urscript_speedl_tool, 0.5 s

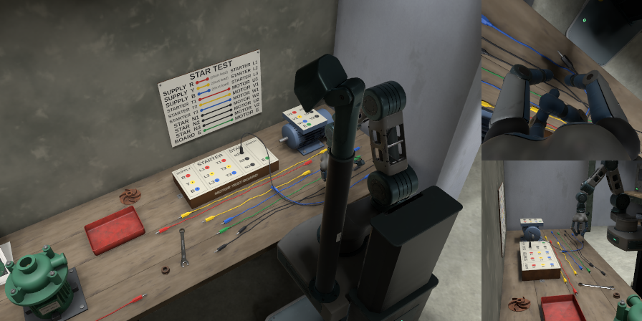R 283 1173 1141, 0 100 0, -93 0 -36, 0, tips 0 -35 157, 20 0 158, 0 -23 99, -20 0 157. Base. Camera 2006, -4 67 74, 100 7 0

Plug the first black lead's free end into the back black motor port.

speedl(in_tool([0.035, -0.010, 0.037, 0.07, -0.07, 0.06]), a=5)
rq_move(255)
set_thumb([0.000, 0.000, 0.000])
set_index([0.000, 0.000, 0.000])
set_middle([0.000, 0.000, 0.000])
set_ring([0.000, 0.000, 0.000])
set_base([0.000, 0.000, 0.000])
